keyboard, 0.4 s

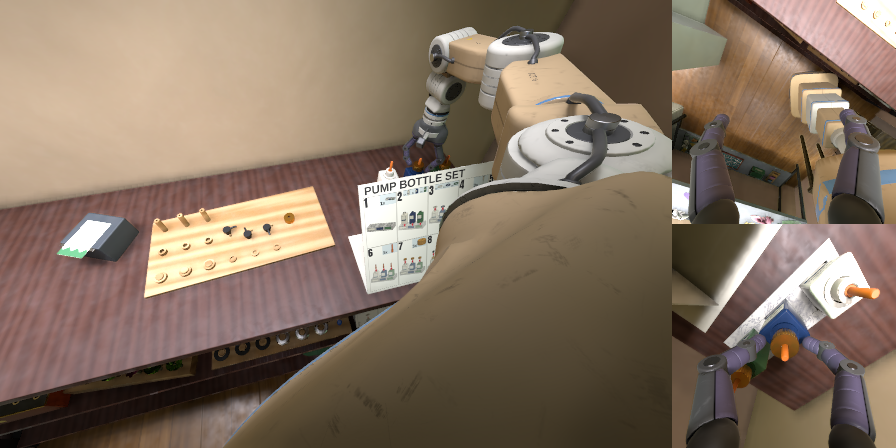R 253 522 610, 0 100 -1, -82 0 57, 43, tips 0 -29 146, 0 30 146. L -462 189 -80, 0 100 0, 67 0 75, 126, tips 0 75 146, 0 -74 147. Base. Head -48 53. Camera 1469, 0 80 60, 100 0 0

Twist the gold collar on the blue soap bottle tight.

R> r1 q43 x1
